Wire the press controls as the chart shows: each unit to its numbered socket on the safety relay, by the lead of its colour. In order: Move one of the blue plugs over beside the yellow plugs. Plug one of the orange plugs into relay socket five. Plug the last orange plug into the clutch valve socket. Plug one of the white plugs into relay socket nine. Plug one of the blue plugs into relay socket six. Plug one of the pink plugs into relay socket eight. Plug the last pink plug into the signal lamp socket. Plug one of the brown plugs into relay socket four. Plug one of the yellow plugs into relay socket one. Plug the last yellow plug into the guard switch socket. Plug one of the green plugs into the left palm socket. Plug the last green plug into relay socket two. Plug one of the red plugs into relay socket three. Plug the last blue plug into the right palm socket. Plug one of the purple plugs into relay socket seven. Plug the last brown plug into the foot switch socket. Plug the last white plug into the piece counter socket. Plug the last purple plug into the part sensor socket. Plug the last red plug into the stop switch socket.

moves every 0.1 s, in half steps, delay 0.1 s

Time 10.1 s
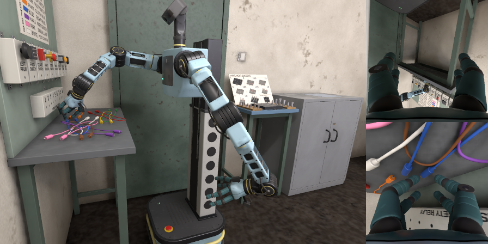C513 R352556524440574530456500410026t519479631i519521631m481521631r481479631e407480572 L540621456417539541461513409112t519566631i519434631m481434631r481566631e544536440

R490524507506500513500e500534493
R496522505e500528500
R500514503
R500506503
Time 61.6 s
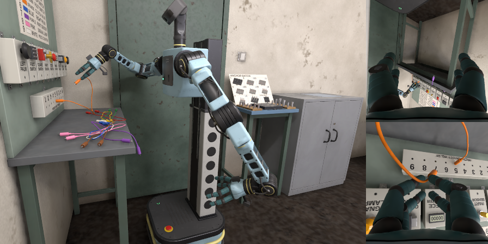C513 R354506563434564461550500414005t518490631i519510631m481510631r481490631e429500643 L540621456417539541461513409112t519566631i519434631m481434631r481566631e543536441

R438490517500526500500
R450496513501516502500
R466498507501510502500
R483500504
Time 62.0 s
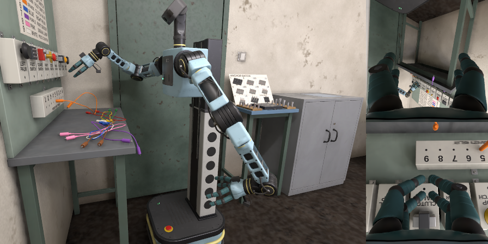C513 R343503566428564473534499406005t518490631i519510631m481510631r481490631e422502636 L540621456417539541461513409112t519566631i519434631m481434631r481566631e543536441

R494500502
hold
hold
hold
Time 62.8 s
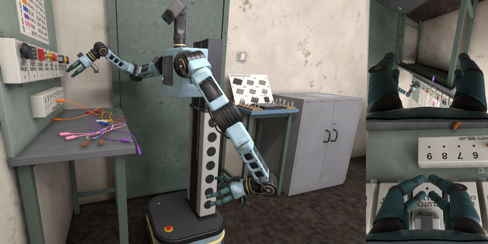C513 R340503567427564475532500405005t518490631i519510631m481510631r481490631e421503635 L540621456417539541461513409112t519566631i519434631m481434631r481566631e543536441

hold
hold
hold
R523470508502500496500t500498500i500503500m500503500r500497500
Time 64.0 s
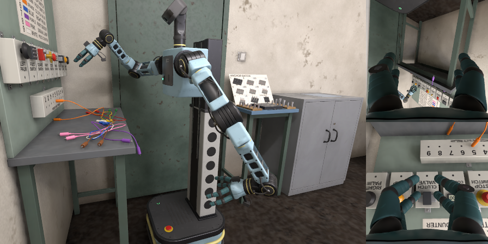C513 R351489571432569476533500406026t518479631i519521631m481521631r481479631e420497635 L540621456417539541461513409112t519566631i519434631m481434631r481566631e543536441

R505546494502496496500
R510596486504492492500
R511632480505490489500
R511638478505490487500
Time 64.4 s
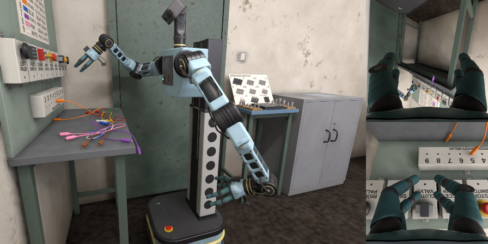C513 R352499569435572476535500407026t518479631i519521631m481521631r481479631e422499637 L540621456417539541461513409112t519566631i519434631m481434631r481566631e543536441

R511636470505488487500
R511634463505486487500
R510632451507482485500
R507626441507480485500
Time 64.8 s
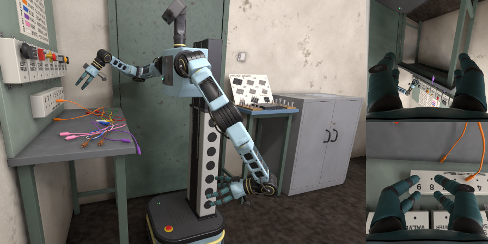C513 R354524563443578473542500409026t518479631i519521631m481521631r481479631e425505638 L540621456417539541461513409112t519566631i519434631m481434631r481566631e543536441

R503610434507482485500
R497590433506484488500e473536448
R491568435504488492500
R488554438502492496500
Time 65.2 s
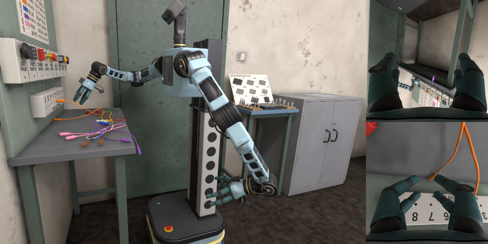C513 R354545550453584471553500415026t518479631i519521631m481521631r481479631e420514629 L540621456417539541461513409112t519566631i519434631m481434631r481566631e543536441

R486544439503492498500
R486536442503494498500
R491522460502496499500
hold
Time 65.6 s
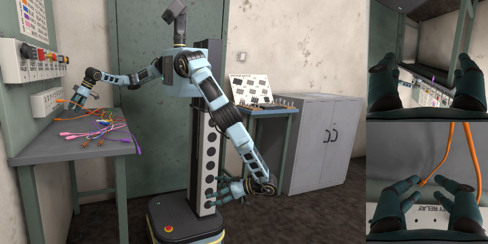C513 R352552541456585471556500417026t518479631i519521631m481521631r481479631e417517621 L540621456417539541461513409112t519566631i519434631m481434631r481566631e543536441

R499500496
hold
hold
R488506494493500510500
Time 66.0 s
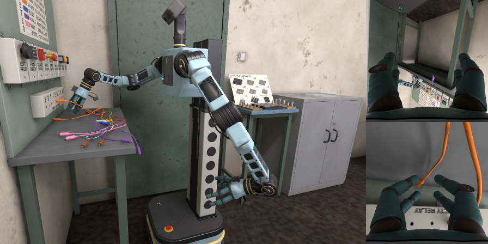C513 R351552539456585471556500417026t518479631i519521631m481521631r481479631e416518618 L540621456417539541461513409112t519566631i519434631m481434631r481566631e543536441

R475514486487500519500
R466522480481500525500
R465524478480500527500
R468526479481500525500
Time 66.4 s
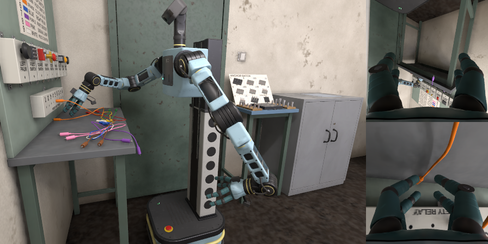C513 R346555536448577464556500417026t518479631i519521631m481521631r481479631e418520619 L540621456417539541461513409112t519566631i519434631m481434631r481566631e543536441

R473524482485500523500
R483524490
R493520497494500509500
R500514500
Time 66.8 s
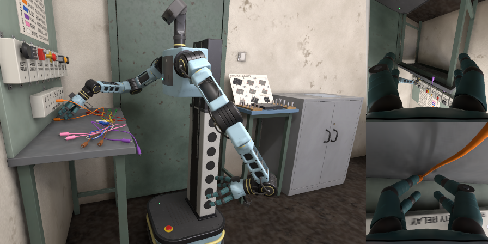C513 R342559533439568459556500417026t518479631i519521631m481521631r481479631e420524618 L540621456417539541461513409112t519566631i519434631m481434631r481566631e543536441

hold
R501502502500500500500
hold
R501498502
Rt501505500i500496500m500496500r500505500
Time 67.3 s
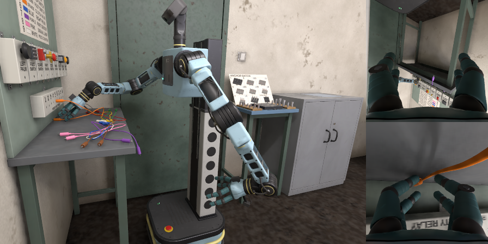C513 R342561533439567458556500417026t518479631i519521631m481521631r481479631e420525618 L540621456417539541461513409112t519566631i519434631m481434631r481566631e543536441

hold
R500500503t500505500i500496500m500496500
Rt500505500i500496500m500496500r500505500
Rt500505500i500496500m500496500r500505500
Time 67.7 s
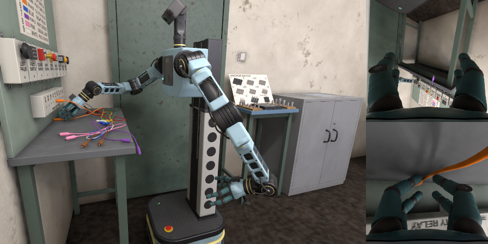C513 R341561533439567458556500417018t519484631i519518631m481518631r481483631e420525618 L540621456417539541461513409112t519566631i519434631m481434631r481566631e543536441

R501500502t500505500i500496500m500496500r500505500
Rt500506500i500496500m500496500r500505500
Rt500506499i500496500m500496500r500505500
Rt500506499i500496500m500496500r500505500
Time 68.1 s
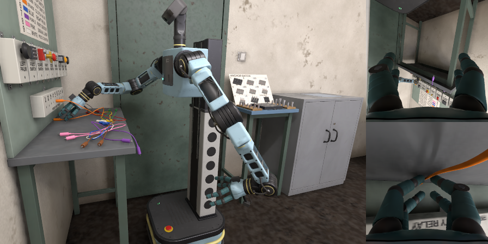C513 R341561533439567458556500417008t518489631i519513631m481513631r481489631e420525618 L540621456417539541461513409112t519566631i519434631m481434631r481566631e543536441

Rt500506500i500496500m500496500r500505500
R505500504i500495500m500496500r500505500
R518498515502502496500t500505500i500495500m500496500r500505500
R531496527504504492500t500507499i500494499m500496500r500505500
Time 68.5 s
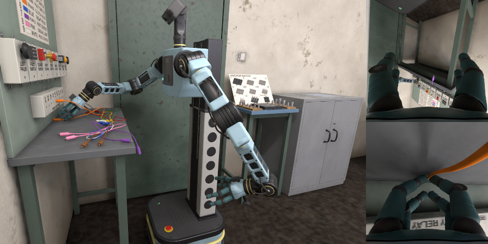C513 R342561533439567458556500417002t518493632i519511632m481509631r481494631e420525618 L540621456417539541461513409112t519566631i519434631m481434631r481566631e543536441

R539496538507506490500i500493499m500501500r500505500
R540496546508506487500t501509496i500488495m500491496r500509496
R532496556506510488500t501519489i500472485m500475486r500524485
R522496565505514489500t501528481i500461472m500463474r500535472
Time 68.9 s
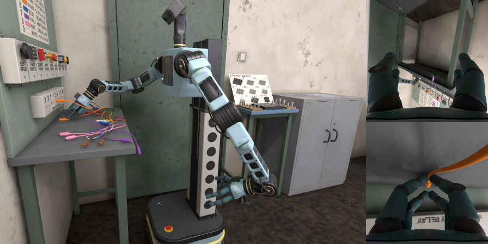C513 R348560540442572463553500415001t518494633i519511633m481509631r481497632e422523623 L540621456417539541461513409112t519566631i519434631m481434631r481566631e543536441

R514498571504516492500t500530479i500459469m500462471r500536469
R510498574504516492500r500536470
R509498575504516492500m500463472
R507498573504516492500t501526482i500462471
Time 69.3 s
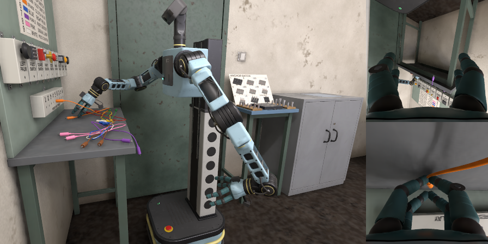C513 R351560554442577472544499410000t518498631i519508631m481507631r481498631e426519633 L540621456417539541461513409112t519566631i519434631m481434631r481566631e543536441

R506502564503514493500
R505508553502512496500
R503508532
R502504516502504499500
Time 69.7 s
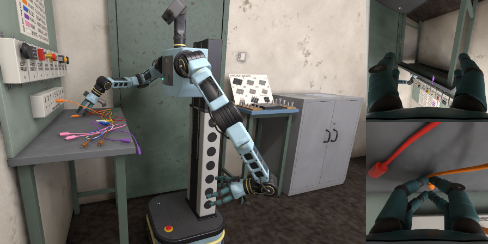C513 R352561563443578476537499407000t518498631i519508631m481507631r481498631e429516637 L540621456417539541461513409112t519566631i519434631m481434631r481566631e543536441

hold
hold
hold
hold
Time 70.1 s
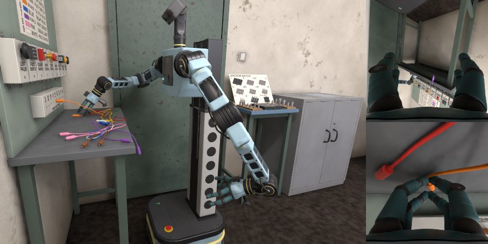C513 R352561564443579477536500407000t518498631i519508631m481507631r481498631e429515638 L540621456417539541461513409112t519566631i519434631m481434631r481566631e543536441

hold
Rt501525483i500463473m500464474r500534472
Rt501513491i500475484m500477485r500521484
Rt501493499i500498497m500499497r500497497
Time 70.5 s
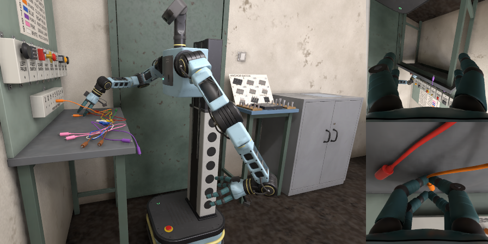C513 R352561564443579478536500407000t518498631i519508631m481507631r481498631e429515638 L540621456417539541461513409112t519566631i519434631m481434631r481566631e543536441

Rt501484500i500512500m500513500r500482500
Rt501481501i500515501m500514501r500483501
Rt500482501i500515501
Rt500486501i500507501
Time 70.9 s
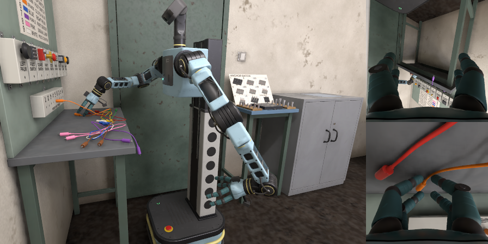C513 R352561564443579478536500407019t519483631i519517631m481517631r481484631e429515638 L540621456417539541461513409112t519566631i519434631m481434631r481566631e543536441

Rt500491500i500503500r500497500
Rt500494500
Rt500504499i500494498m500493498r500508498
Rt500515497i500483494m500482494r500519493
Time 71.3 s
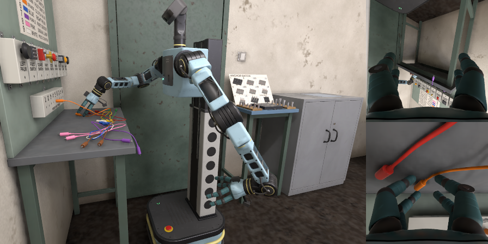C513 R352561564443579478536500407034t519472631i519522631m481521631r481479631e429515638 L540621456417539541461513409112t519566631i519434631m481434631r481566631e543536441

Rt500524492i500470486m500470485r500531485
R500496500500502500500t500501501i500504501m500506501r500493501
R501482502500506497500t500494503
R500470500501512494500t500489505i500520507
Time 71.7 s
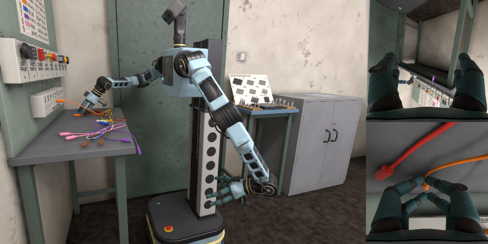C513 R352561565443579478536500407006t519486628i519507626m481509627r481492627e429516638 L540621456417539541461513409112t519566631i519434631m481434631r481566631e543536441

R497462500501518492500t500496502i500510504
R494460499503522490500i500504501
R491460501504524488500
R491464501504524488500i500499500
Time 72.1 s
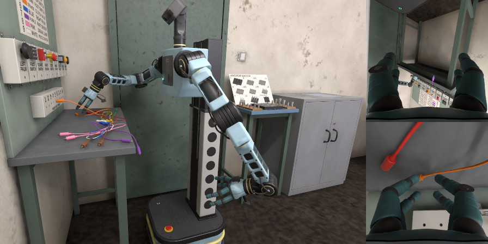C513 R351554565445582485525499403027t519479632i519522631m481520630r481479631e427515635 L540621456417539541461513409112t519566631i519434631m481434631r481566631e543536441

R494476499
R497488500502508496500
hold
hold
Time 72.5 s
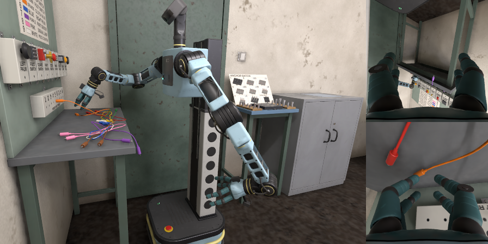C513 R350551565448585491516500401026t519479632i519521631m481521631r481479631e423516631 L540621456417539541461513409112t519566631i519434631m481434631r481566631e543536441

hold
R497500502498524501500
R491500501498546501500
R488500501498562501500
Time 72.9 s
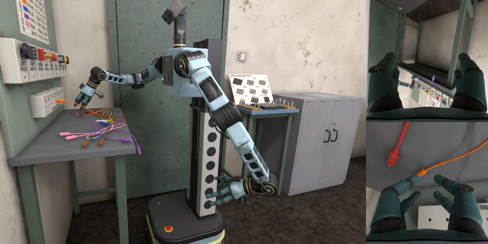C513 R350551565447585495509499400026t519479632i519521631m481521631r481479631e422516630 L540621456417539541461512409112t519566631i519434631m481434631r481566631e543536441

R486500500500566500500
R486498500501566502500
R487498502501566502500
R487498502501566502500
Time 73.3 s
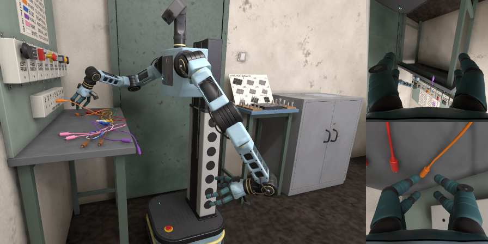C513 R347551565450585516469499405026t519479632i519521631m481521631r481479631e418519620 L540621456417539541461513409112t519566631i519434631m481434631r481566631e543536441

R485498503500564500500
R491498501500544500500
hold
R501498502501506502500
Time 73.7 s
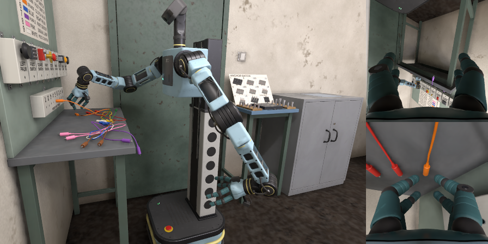C513 R345551566458585532439500420026t519479632i519521631m481521631r481479631e414520608 L540621456417539541461513409112t519566631i519434631m481434631r481566631e543536441

hold
hold
hold
hold
R496512505507498510500
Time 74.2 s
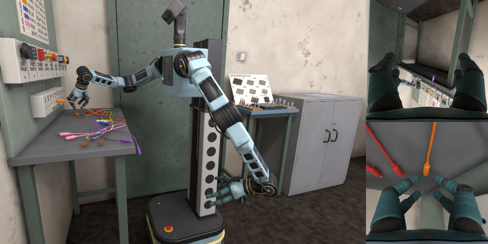C513 R345551566458585533438500421026t519479632i519521631m481521631r481479631e413520607 L540621456417539541461513409112t519566631i519434631m481434631r481566631e543536441

R493524507515498521500
R491532509521496529500
R491532509522496531500
R493532507517496525500
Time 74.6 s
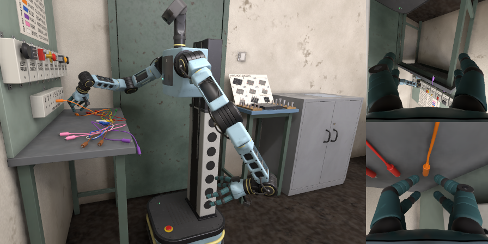C513 R343555567448575539440500420026t519479632i519521631m481521631r481479631e414522608 L540621456417539541461513409112t519566631i519434631m481434631r481566631e543536441

R497528507512498516500
R501526504
R501522502
R501514502
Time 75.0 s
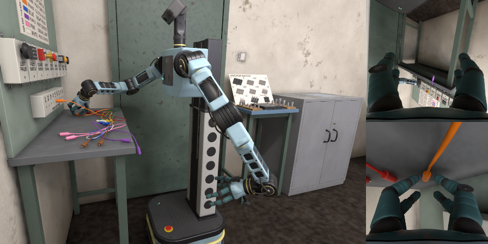C513 R342560568441567544440500420026t519479632i519521631m481521631r481479631e416524608 L540621456417539541461513409112t519566631i519434631m481434631r481566631e543536441

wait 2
R500504503500500500500
Rt501500499
hold
Rt501507500i500494500m500495501r500505501
R501500502t500511500m500489500r500511500
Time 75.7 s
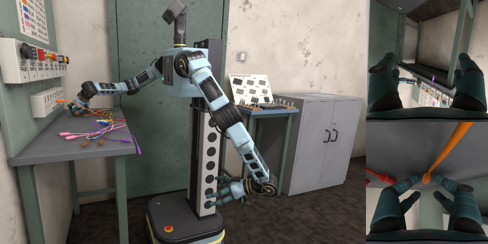C513 R342561568440567544441500420026t518479631i519520631m481521631r481479631e416525608 L540621456417539541461513409112t519566631i519434631m481434631r481566631e543536441

R501498502e497494502
Rt500506500i500494500m500495500r500505500e497494502
R500500503t500501500i500497499m500499500r500501500
R501506502t500509496i500483493m500487494r500513494
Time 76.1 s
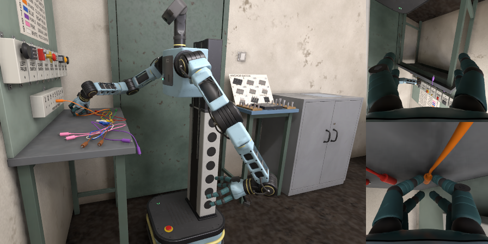C513 R342561568440567544441500420012t518488631i519516632m481512631r481488631e416524608 L540621456417539541461513409112t519566631i519434631m481434631r481566631e543536441

R502514503t500518490i500472484m500475485r500525485
R501516502t500520489i500470483m500474484r500527484
R501520502t501518491m500479488r500521488
R501520502t501519490i500469482m500478486r500522486
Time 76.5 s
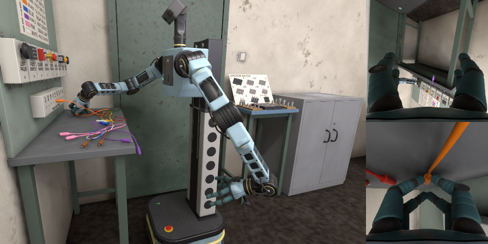C513 R342561568440567544440499420008t518490630i519514631m481505628r481495628e416524608 L540621456417539541461513409112t519566631i519434631m481434631r481566631e543536441

R502522503t501520489i500467480m500476484r500524484
hold
R501518502
R501504502
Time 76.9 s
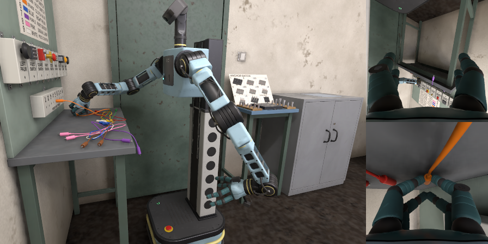C513 R342561568439566544440498420008t518490630i519514631m481505628r481495628e416524608 L540621456417539541461512409112t519566631i519434631m481434631r481566631e543536441

R502486503
R502470503
R509450506
R534434513500496500500t500515493i500474487m500483490r500517490
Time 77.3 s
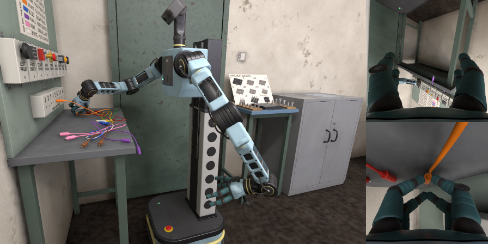C513 R342557568440567544441499420008t519490630i519514631m481505628r481495628e416523609 L540621456417539541461513409112t519566631i519434631m481434631r481566631e543536440

R555418520500490500500t500509497i500483493m500491496r500509496
R563400524501478502500t500511496i500480492m500489495r500511495
R557388521503466500500t500513494i500477489m500486492r500515492
R542380517503454500500t500516492i500475487m500483490r500517490e514444576
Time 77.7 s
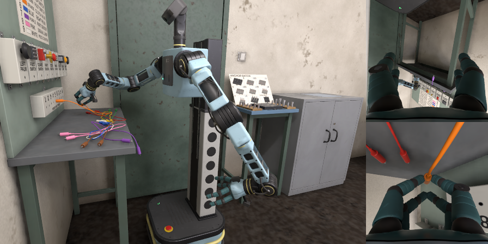C513 R351543571436567538448499414009t519489630i519514631m481505628r481494628e417520617 L540621456417539541461513409112t519566631i519434631m481434631r481566631e543536441

R528376512501446502500t500517492i500473486m500482489r500518489
R515380507501438502500t500517491i500472484m500481488r500520488
R504388502502432503500t500518491i500471484m500480488
R490402500502432503500t500517491
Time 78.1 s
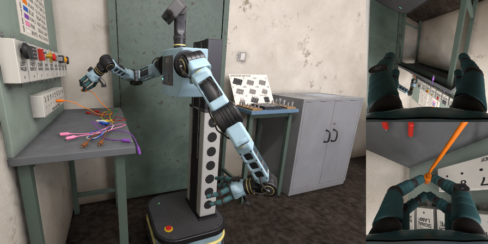C513 R355522572426566515480499402008t518490630i519514631m481505628r481495628e420510630 L540621456417539541461513409112t519566631i519434631m481434631r481566631e543536441

R479414495500434503500
R464428491500442503500
R453444489500452503500
R446462486500464503500
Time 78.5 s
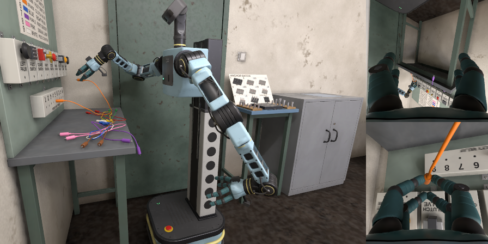C513 R349506570426565484521500402008t518490630i519514631m481505628r481495628e425502639 L540621456417539541461512409112t519566631i519434631m481434631r481566631e543536441

R446476486498476504500
R456486490500486503500
R469494495498492501500t500518491i501470483m500480487r500521487
R485498496
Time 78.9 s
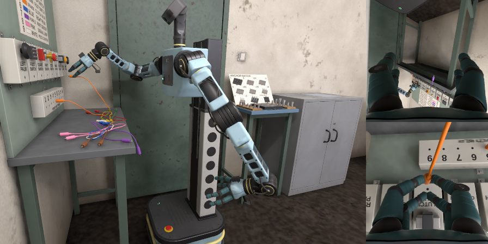C513 R342503567428565476532500405008t518490630i519514631m481505628r481495628e422502636 L540621456417539541461513409112t519566631i519434631m481434631r481566631e543536441

R494498499t500515493i501473486m500483490r500518490
Rt500510496i501482492m500491495r500510495
R501498502t500507497i501485494m500494497r500506497
Ri501485494
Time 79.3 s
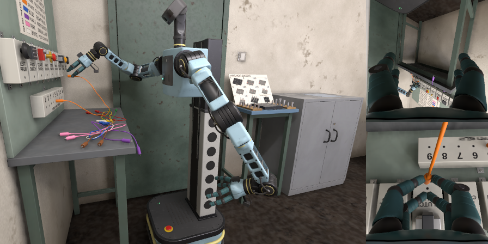C513 R340503567428564474533499406009t518489630i519514631m481506628r481494628e421502635 L540621456417539541461513409112t519566631i519434631m481434631r481566631e543536441

R500498500500498503500i501485494
R492488499499492506500t500509497i501485494
R482480495499484508500
R478482493
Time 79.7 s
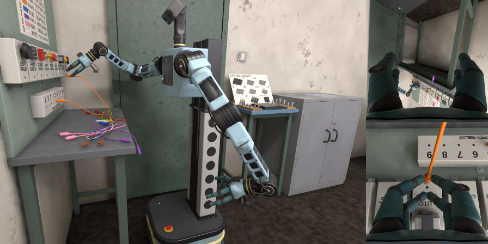C513 R339502567427563472536500407009t518489630i519514631m481506628r481494628e422502635 L540621456417539541461513409112t519566631i519434631m481434631r481566631e543536441

R480490492500492503500
R488496496
hold
Rt500508497i501486495m500494498
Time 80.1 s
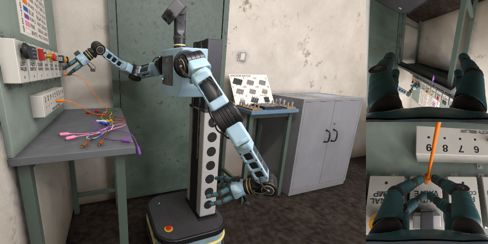C513 R336501565428562468540500408009t518489631i519514631m481506628r481494628e420503634 L540621456417539541461513409112t519566631i519434631m481434631r481566631e543536441

Ri501486495r500506498
Ri501487495
R500500500t500507497i501487495m500495498r500505498
R496498501500500497500i501487495
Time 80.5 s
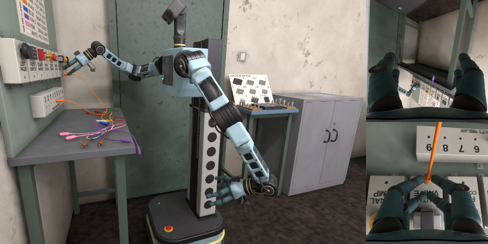C513 R336501565428562468540500408009t518489631i519514631m481506629r481494629e420503633 L540621456417539541461513409112t519566631i519434631m481434631r481566631e543536441

R492498499501500494500i501488495m500496498r500504498
R489498498i501488495
R489498495500500500500i501488495
R494498499498500511500i501488495
